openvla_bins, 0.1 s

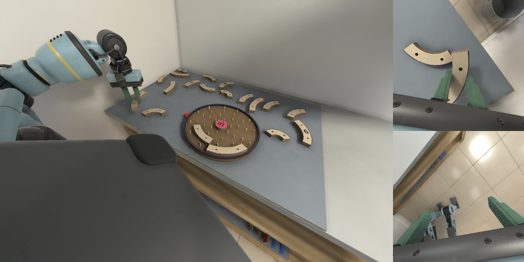R 375 301 26, 0 68 73, 47 64 -60, 110. L -269 -135 571, 0 68 73, -100 6 -5, 27. Base. Head 52 47. Camera 405, 0 -68 -73

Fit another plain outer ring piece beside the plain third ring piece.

128 128 128 128 128 128 255 144 135 121 127 121 121 60 128 128 128 128 128
